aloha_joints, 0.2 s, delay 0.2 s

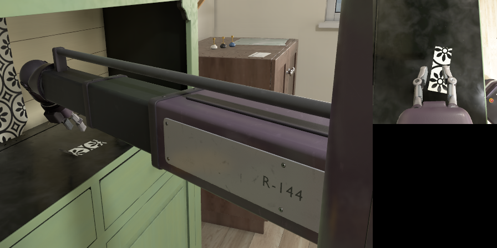R joints -20 169 169 -32 -74 -112, 905 202 65, 44 -39 -81, -69 -73 -2, 29. Torso joints 583. Camera -110 292 402, 88 -35 -33, -38 -93 -3
[-0.347, 0.169, 0.169, -0.565, -1.287, -1.949, 0.42, 0.583]

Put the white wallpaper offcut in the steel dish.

[-0.378, 0.162, 0.162, -0.588, -1.341, -1.901, 0.42, 0.583]
